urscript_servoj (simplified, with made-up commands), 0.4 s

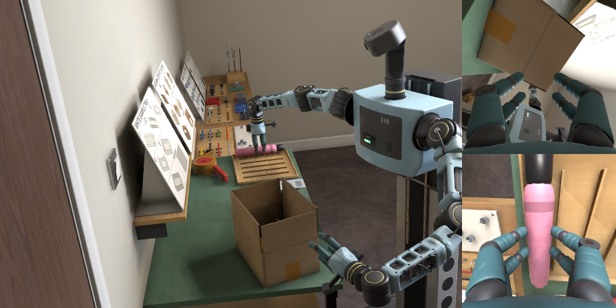R joints 118 103 -131 35 -85 74 47, 130 -807 842, -3 -6 -100, 40 92 -7, 31, tips 19 -23 130, 19 24 130, -19 24 131, -19 -23 130. L joints 39 42 -35 57 143 -92 112, 517 215 954, -2 -100 0, 50 -1 87, 44, tips 18 30 131, 19 -30 131, -19 -30 131, -19 30 131. Torso joints 675. Base. Camera 1245 1256 1756, -39 -84 -37, -88 46 -11
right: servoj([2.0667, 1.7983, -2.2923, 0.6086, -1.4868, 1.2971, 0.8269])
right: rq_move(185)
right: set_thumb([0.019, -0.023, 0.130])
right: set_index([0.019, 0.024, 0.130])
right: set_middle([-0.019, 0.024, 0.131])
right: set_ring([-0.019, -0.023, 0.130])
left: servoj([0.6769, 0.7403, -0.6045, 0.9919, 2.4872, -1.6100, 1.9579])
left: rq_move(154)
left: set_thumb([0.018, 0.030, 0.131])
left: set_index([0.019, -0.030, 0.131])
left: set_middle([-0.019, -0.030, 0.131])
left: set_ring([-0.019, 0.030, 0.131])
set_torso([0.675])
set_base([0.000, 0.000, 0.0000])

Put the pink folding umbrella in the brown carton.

right: servoj([1.8865, 1.8597, -1.9081, 0.7621, -1.6604, 1.4357, 0.9054])
right: rq_move(219)
right: set_thumb([0.019, -0.006, 0.124])
right: set_index([0.019, -0.005, 0.118])
right: set_middle([-0.019, -0.005, 0.119])
right: set_ring([-0.019, 0.005, 0.118])
left: servoj([0.6773, 0.7400, -0.6045, 0.9904, 2.4871, -1.6109, 1.9574])
left: set_thumb([0.018, 0.031, 0.132])
left: set_index([0.019, -0.031, 0.131])
set_base([0.000, 0.000, -0.0001])
